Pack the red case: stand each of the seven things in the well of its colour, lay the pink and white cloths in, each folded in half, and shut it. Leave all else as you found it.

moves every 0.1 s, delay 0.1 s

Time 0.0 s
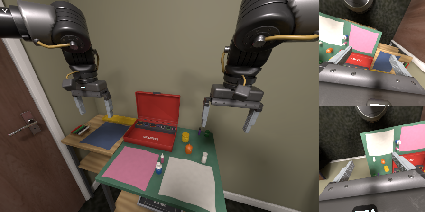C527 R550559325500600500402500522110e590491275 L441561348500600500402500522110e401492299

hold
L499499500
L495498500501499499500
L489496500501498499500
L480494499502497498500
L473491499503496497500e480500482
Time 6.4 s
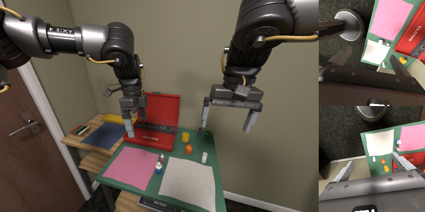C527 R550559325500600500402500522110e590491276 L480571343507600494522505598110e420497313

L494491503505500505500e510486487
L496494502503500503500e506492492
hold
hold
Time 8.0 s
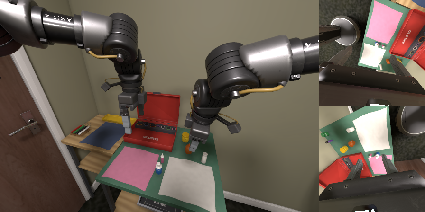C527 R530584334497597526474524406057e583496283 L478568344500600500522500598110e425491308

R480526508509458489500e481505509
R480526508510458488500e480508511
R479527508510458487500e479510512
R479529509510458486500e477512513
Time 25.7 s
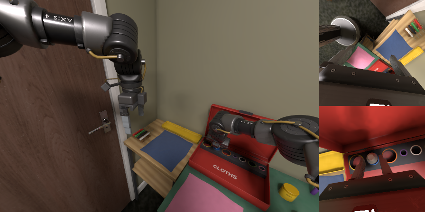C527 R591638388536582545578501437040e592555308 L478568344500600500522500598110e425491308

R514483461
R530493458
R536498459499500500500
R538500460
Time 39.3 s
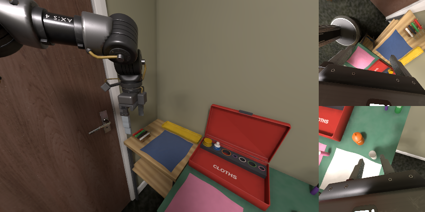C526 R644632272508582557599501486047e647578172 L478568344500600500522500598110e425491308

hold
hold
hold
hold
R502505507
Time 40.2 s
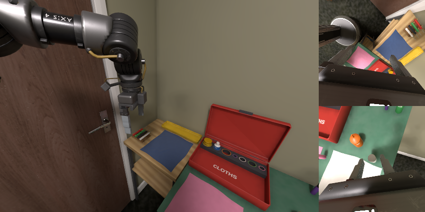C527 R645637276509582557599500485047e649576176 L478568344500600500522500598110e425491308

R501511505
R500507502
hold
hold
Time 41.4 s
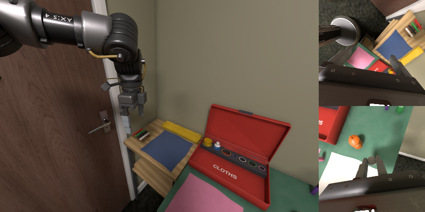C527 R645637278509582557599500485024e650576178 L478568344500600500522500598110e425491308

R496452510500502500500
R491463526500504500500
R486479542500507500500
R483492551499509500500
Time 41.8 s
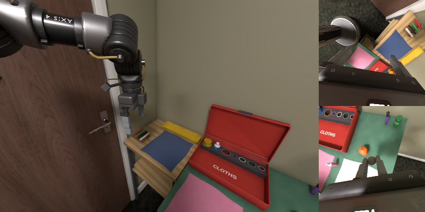C526 R643620286511582557598500480024e654571187 L478568344500600500522500598110e425491308

R482498554500510500500
R482499553500510500500
R482499552500510500500
R483499552500509500500e489476576
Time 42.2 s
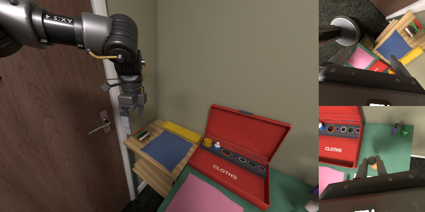C527 R635619308519582554594500467024e660557219 L478568344500600500522500598110e425491308

R483500552501509500500e482477572
R483499552501510500500e478482567
R482499551500510500500
R482499551500509500500e468485561
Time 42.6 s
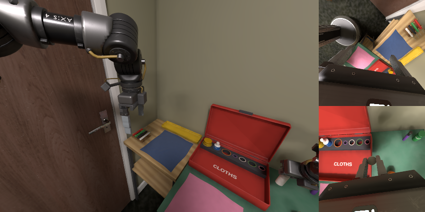C527 R628619330526582551589500454024e653547250 L478568344500600500522500598110e425491308

R482499552500509499500e463482557
R483500551501509499500e461489553
R483503549501509500500e462497547
R487511540500507500500e469507537
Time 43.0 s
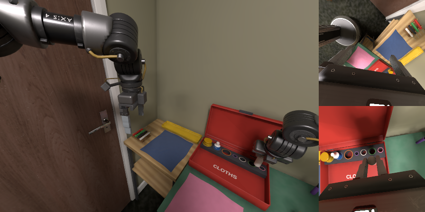C527 R621619352533582547581500442024e638542275 L478568344500600500522500598110e425491308

R491520529500504500500e477515528
R495524518e487517517
R497523510e493515510
R499515504
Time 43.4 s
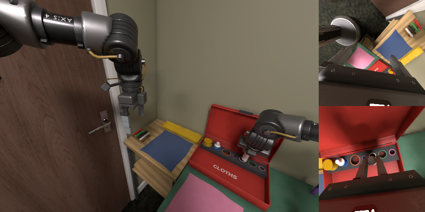C527 R617627363536582545578500438024e627546288 L478568344500600500522500598110e425491307

R499505500500500500500
R500499499
hold
R501500500
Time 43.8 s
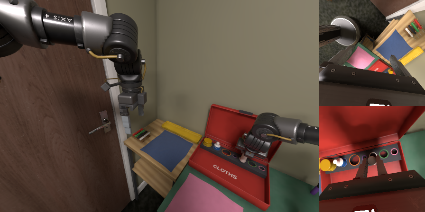C527 R617630364536582545578500438024e626549289 L478568344500600500522500598110e425491308

hold
R500500500
hold
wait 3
R501501502
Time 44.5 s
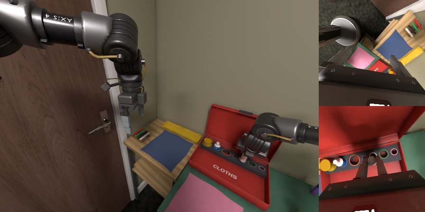C527 R617630364536582545578500438024e626549289 L478568344500600500522500598110e425491308

R503501504
R504501504
R503501504
R503502504
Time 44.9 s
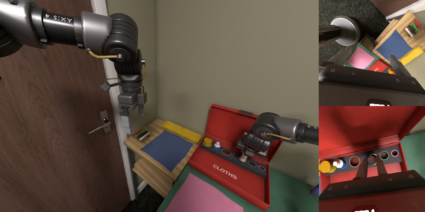C527 R618630366536582545578500438024e626549289 L478568344500600500522500598110e425491308

R503502504
R503502504
R503501505
R504501505
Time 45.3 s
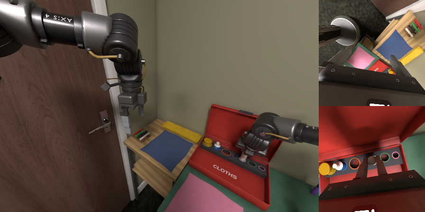C527 R619631368536582545578500438024e626550290 L478568344500600500522500598110e425491308

R504501504
R503502503
R501504502
R500505501
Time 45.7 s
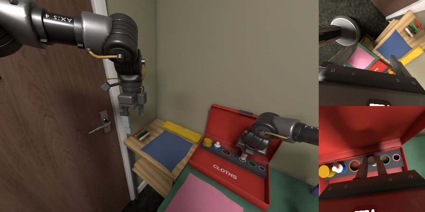C527 R621632369536582545578500438024e625551290 L478568344500600500522500598110e425491308

R500505500
R500506500
R500506499
R500500500
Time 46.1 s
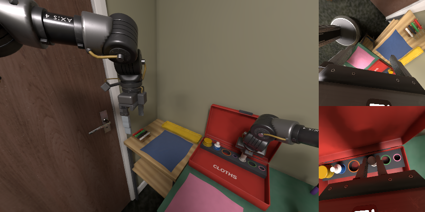C526 R621634369536582545578500438024e625552291 L478568344500600500522500598110e425491308

hold
hold
R499499499
hold
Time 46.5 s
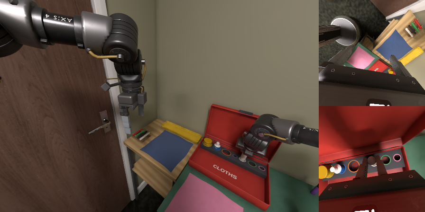C527 R621634369536582545578500438024e625552291 L478568344500600500522500598110e425491308

hold
R497495496
R493490492
R490490488
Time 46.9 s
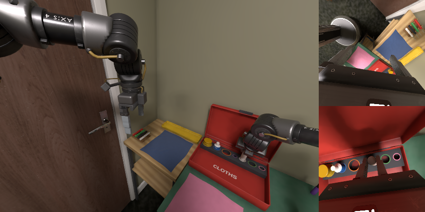C527 R620632368536582545578500438024e625552290 L478568344500600500522500598110e425491308

R490494486
R493498491
hold
hold
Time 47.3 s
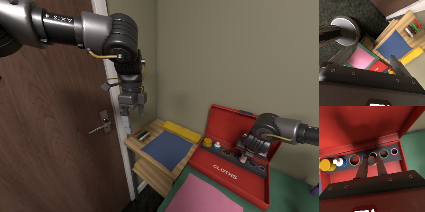C527 R617630364536582545578500438024e626550289 L478568344500600500522500598110e425491308

R500500500
hold
hold
hold
hold
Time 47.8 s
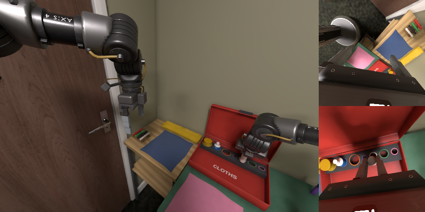C527 R616630364536582545578500438024e626550289 L478568344500600500522500598110e425491308

R501500501
R502500502
R503501504
R504501504
R504501504
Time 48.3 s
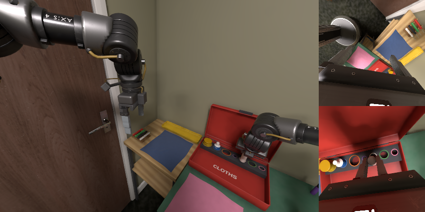C527 R617630365536582545578500438024e626550289 L478568344500600500522500598110e425491308

R504501504
R503501505
R503501505
R503501504
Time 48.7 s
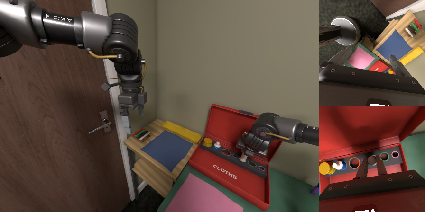C527 R619631367536582545578500438024e626551290 L478568344500600500522500598110e425491308

R504501504
R504501504
R503502503
R501504501
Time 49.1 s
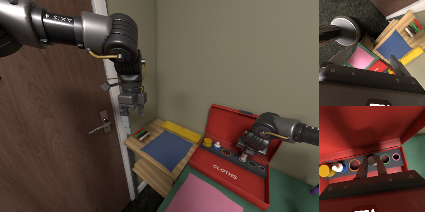C527 R620632369536582545578500438024e626551290 L478568344500600500522500598110e425491308

R500505500
R500505500
R500506500
R499506500
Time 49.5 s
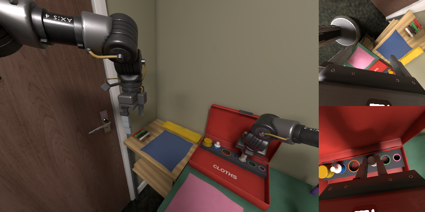C527 R621634369536582545578500438024e626553290 L478568344500600500522500598110e425491308

R499506500
R500505500
R500505500
R500505500
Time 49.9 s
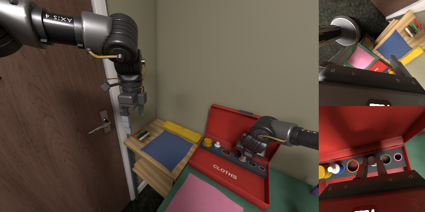C527 R621636369536582545578500438024e625554291 L478568344500600500522500598110e425491308

R500506500
R500506500
R500506499
R500505499
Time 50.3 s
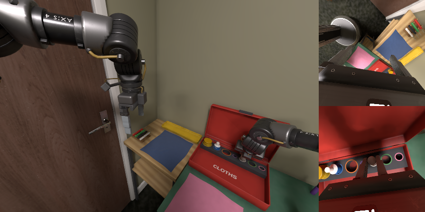C527 R621639369536582545578500438024e625556291 L478568344500600500522500598110e425491308

R500503500
R500500500
hold
hold
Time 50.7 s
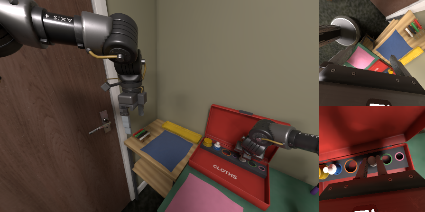C526 R621640369536582545578500438024e625557291 L478568344500600500522500598110e425491308

hold
hold
hold
R500500500500500500510
R500500500500500500506
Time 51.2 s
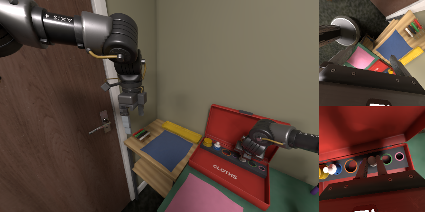C527 R621639369536582545578500438024e625557291 L478568344500600500522500598110e425491308

hold
hold
R498496498
R495487493
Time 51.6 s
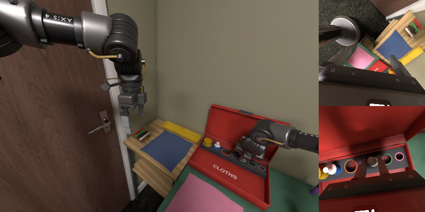C527 R621639369536582545578500438030e625557291 L478568344500600500522500598110e425491308

R490479486500499500534
R486475475
R487477466500497500500
R498487458500493500500
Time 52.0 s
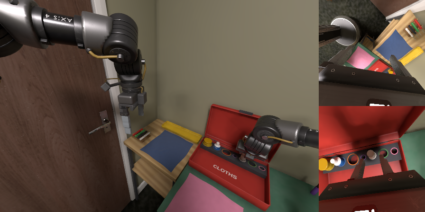C527 R616631362535582546579500439050e628552288 L478568344500600500522500598110e425491308

R509496453499489500500
R516500451499488501500
R516501451499488501500e537500447
R515501452500488500500
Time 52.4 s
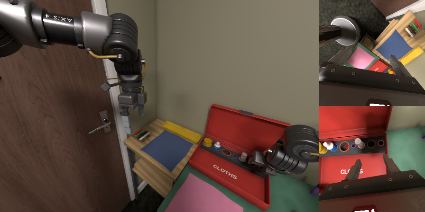C527 R620629342528582550587500451064e641549273 L478568344500600500522500598110e425491308

R514500452500488500500
R515500452500487500500
R516500452500487500500
R516501452500488501500
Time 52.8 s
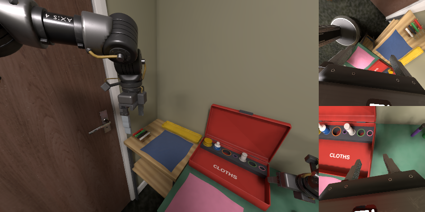C527 R626629322518582555595500468064e655553247 L478568344500600500522500598110e425491308

R515501453499489501500
R513503458499490500500
R511505464500493500500
R509508471500496500500
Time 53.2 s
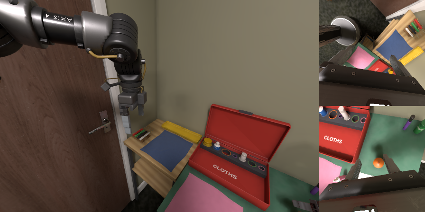C526 R632630303510582556599500483064e660560217 L478568344500600500522500598110e425491308

R508508479
R504505489
hold
hold
